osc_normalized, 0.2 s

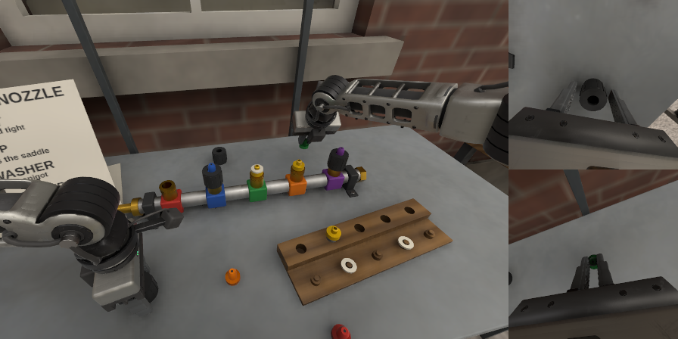R 668 -199 889, 52 0 -85, 0 -100 0, 15. L 300 174 841, 0 0 -100, -95 -31 0, 60. Base. Camera 124 -7 1249, 76 -6 -65, -8 -100 0

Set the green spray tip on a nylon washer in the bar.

[-0.110, 0.129, 0.112, 0.001, -0.004, 0.601, 0.83, 0.000, 0.000, 0.000, 0.000, 0.000, 0.000, -0.09, 0.000, 0.000, 0.000]
